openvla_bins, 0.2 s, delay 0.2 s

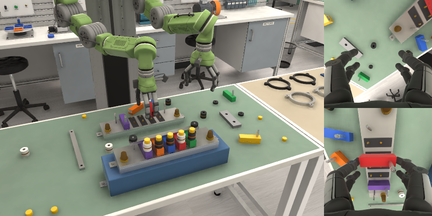R -62 0 1149, 0 85 52, 37 48 -79, 75, tips 19 -46 147, 18 46 147, -18 54 146, -18 -54 147. L 161 -100 1156, 0 85 53, -91 -21 35, 93, tips 18 55 146, 18 -54 147, -18 -54 147, -18 54 147. Base. Camera 680, 0 -85 -52

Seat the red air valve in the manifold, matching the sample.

128 129 129 128 128 128 123 128 128 128 128 128 128 128 128 128 128 128 128 128 128 128 128 128 128 190 128 128 128 128 128 128 128 128 128 128 128 128 128 128 128
